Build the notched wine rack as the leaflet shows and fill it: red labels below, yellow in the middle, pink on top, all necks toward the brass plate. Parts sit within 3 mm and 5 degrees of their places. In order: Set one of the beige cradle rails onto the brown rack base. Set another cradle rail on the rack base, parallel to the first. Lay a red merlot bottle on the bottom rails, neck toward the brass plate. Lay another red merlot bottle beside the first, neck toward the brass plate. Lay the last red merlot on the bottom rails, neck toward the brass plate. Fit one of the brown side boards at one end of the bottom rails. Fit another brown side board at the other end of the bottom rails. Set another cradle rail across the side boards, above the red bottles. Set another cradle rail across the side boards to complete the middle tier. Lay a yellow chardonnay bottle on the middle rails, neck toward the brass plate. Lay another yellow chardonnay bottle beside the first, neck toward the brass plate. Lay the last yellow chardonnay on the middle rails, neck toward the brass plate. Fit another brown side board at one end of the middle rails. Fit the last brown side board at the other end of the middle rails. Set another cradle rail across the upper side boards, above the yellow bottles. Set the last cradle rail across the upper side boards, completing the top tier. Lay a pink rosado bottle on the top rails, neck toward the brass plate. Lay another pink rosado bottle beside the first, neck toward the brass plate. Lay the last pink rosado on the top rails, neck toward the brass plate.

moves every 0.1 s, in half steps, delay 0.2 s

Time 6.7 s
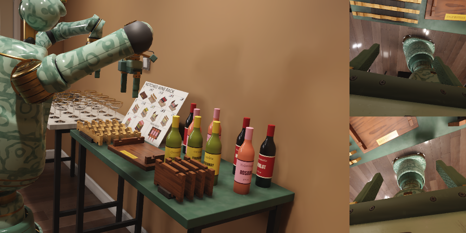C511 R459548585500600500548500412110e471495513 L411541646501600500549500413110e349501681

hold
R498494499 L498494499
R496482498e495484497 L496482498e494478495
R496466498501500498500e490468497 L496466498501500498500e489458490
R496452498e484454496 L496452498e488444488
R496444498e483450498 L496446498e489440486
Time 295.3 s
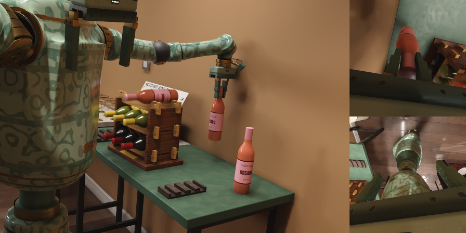C511 R466510414493599514438506422110e424480356 L552548629501600499423500436028e483507609

hold
L497490496503500499500
L497484492504500496500
L494474486506500492500
L492464480508502488500
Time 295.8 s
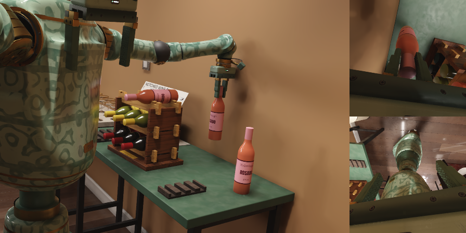C511 R466510414493599514438506422110e424480356 L552548628502600500423501436028e482507610

L490452471512504484500
L489442463515504478500
L485430454519504476500
L485420450520506472500
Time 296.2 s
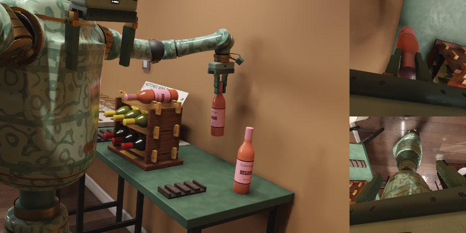C511 R466510415492599514438506422110e424480356 L550541623511599507423514438028e473506616

L484414447521506470500
L485412445520506468500
L485412445523506467500
L484414447523506467500
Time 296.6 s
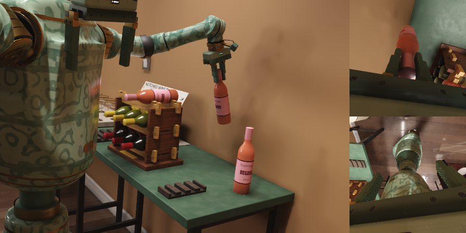C511 R466510414492599514438506422110e424480356 L547526613531593521426537444028e465502621

L486420453520506470500
L487428458515506474500
L490442466513504478500
L494454472512502481500
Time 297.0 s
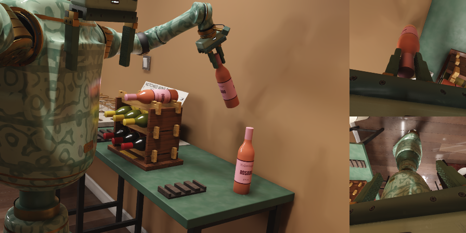C511 R466510414492599514438506422110e424480356 L544510603550580532434559454028e464500621

L495466482507502486500
L496476489504502491500
L496486494
L497490496503500495500
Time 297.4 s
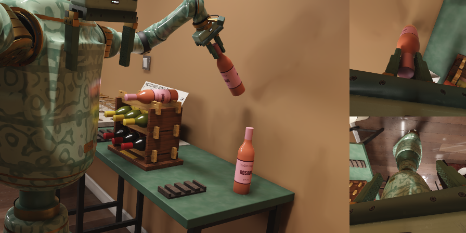C511 R466510414493599514438506422110e424480356 L542502598558573535439568459028e465499621

L498494499503500495500
hold
hold
hold
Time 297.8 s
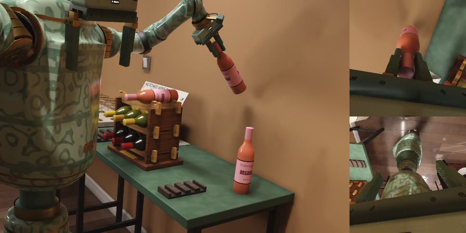C511 R466510414493599514438506422110e424480356 L542502598559572536440569460028e465499621

L498494499504500496500 B501496506
B503488516
L497492496 B506479529
B508471541
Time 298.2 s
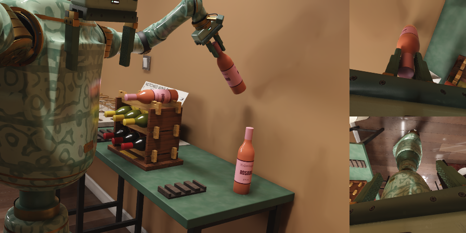C511 R467510414492599514439506421110e427480354 L541502599559571537441570459028e462499620

L499492493502500496500 B511464551
B513458560
B515453568
B517448575
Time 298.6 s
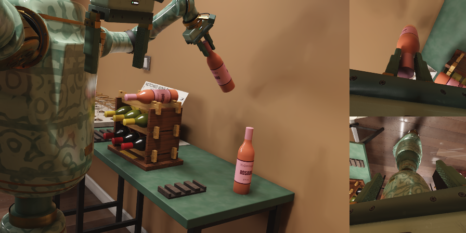C511 R478510409491599513449506414110e448480343 L529502601554572544447570452028e446499611

B518445579
B518443581
B519443581
B519444580
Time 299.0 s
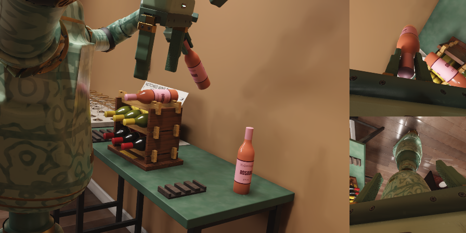C511 R498510403488599511469506405110e484480332 L506502601543572555458570442028e422499593

B518447576
B516450571
B514455564
B512461557
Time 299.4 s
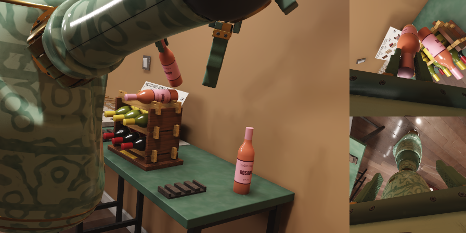C511 R518510401486599508488507401110e513480329 L486502597532572562471570435028e408499576

B509468547
B507475535
B504483523
B502492511
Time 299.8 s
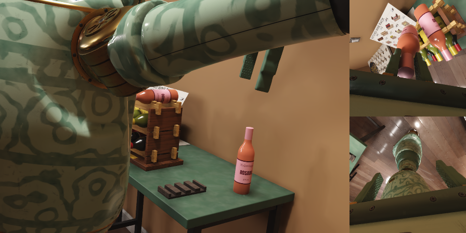C511 R536510404485599505507507400110e546480332 L469502591520572567483570430028e395499554

hold
hold
hold
hold
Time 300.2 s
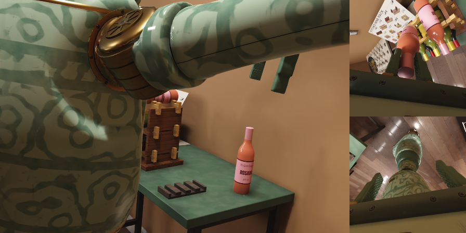C511 R538510404485599505510506401110e549480333 L466502589518572568485570430028e394499552

hold
hold
hold
L498498499505500498500
